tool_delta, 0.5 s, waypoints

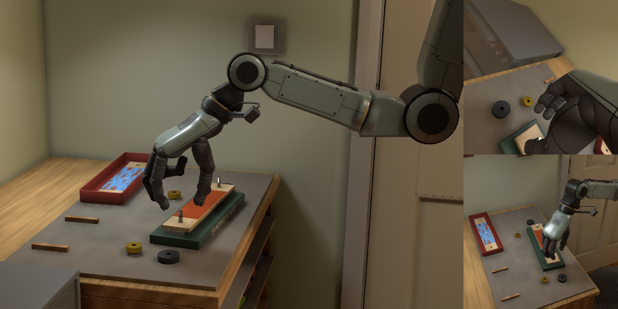R -86 454 1330, 0 100 2, -98 0 -22, 45, tips 20 24 148, 30 88 150, 8 88 149, -13 49 79. Camera 1407, 0 27 96, 100 -2 0

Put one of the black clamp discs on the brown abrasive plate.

R562531536499501458502t500499500i500501500m500501500r500500501
